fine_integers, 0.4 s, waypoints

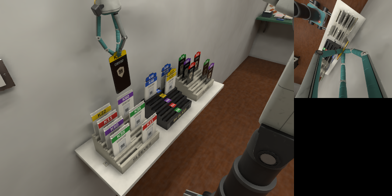R 548 48 435, -1 -10 -99, 100 0 -1, 0, tips 0 -7 199, 4 3 199, -4 3 199. Base. Camera 65 448 698, 51 -61 -60, -76 -65 0
54752,4768,43492,21763,21667,-1201,0,0,-667,19871,389,323,19883,-441,317,19893,0,0,0

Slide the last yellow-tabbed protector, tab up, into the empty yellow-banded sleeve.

55819,16902,41221,21727,21623,-1156,955,0,549,19410,-1233,-737,19063,1244,-686,19095,2,5,-1
